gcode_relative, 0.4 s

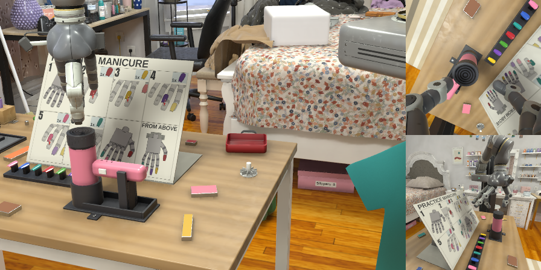R 465 594 220, -1 1 -100, 91 -42 -1, 70, tips 0 -47 176, 30 125 157, 0 45 178, -30 125 157. Base. Camera -581 1000 558, 77 -53 -35, -57 -82 -2

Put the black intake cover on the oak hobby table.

G91 G1 X-26.6 Y19.8 Z0.6 A-0.1 B0.0 C2.3 S69.9
M100 (base) -0.1 0.0 -2.0
